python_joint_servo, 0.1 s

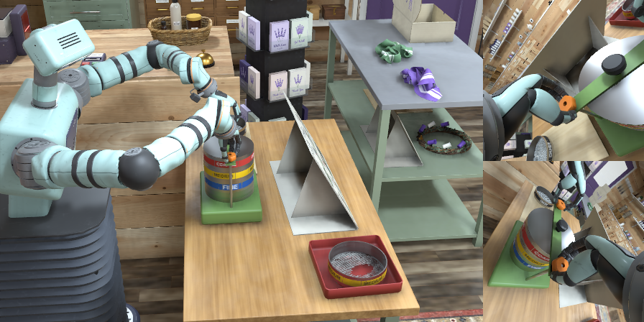R joints 105 59 -76 93 123 -64 13, 553 -68 1002, 0 0 -100, 49 87 0, 26, tips 13 20 104, 18 58 105, 4 59 105. L joints 97 59 -63 108 98 -107 109, 556 129 1004, 0 0 -100, -100 -9 0, 26, tips 13 -20 104, 17 -59 105, 3 -58 104. Torso joints 169. Base. Camera 487 -1530 1847, 6 86 -51, 100 -7 -1
right.servo_j([1.827, 1.026, -1.325, 1.628, 2.144, -1.125, 0.231])
right.gripper.move(0.026)
right.move_thumb(0.013, 0.020, 0.104)
right.move_index(0.018, 0.058, 0.105)
right.move_middle(0.004, 0.059, 0.105)
left.servo_j([1.695, 1.021, -1.105, 1.878, 1.710, -1.868, 1.897])
left.gripper.move(0.026)
left.move_thumb(0.013, -0.020, 0.104)
left.move_index(0.017, -0.059, 0.105)
left.move_middle(0.003, -0.058, 0.104)
torso.move(0.169)
base.move(0.000, 0.000, 0.000)

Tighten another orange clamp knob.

right.servo_j([1.946, 1.052, -1.471, 1.756, 1.863, -1.069, 0.800])
right.gripper.move(0.011)
right.move_thumb(0.014, 0.037, 0.099)
right.move_index(0.017, 0.047, 0.102)
right.move_middle(0.003, 0.053, 0.103)
left.servo_j([1.556, 1.060, -0.941, 1.860, 1.699, -1.639, 1.336])
left.gripper.move(0.011)
left.move_thumb(0.014, -0.035, 0.100)
left.move_index(0.017, -0.047, 0.102)
left.move_middle(0.003, -0.054, 0.103)
base.move(0.000, 0.000, -0.001)
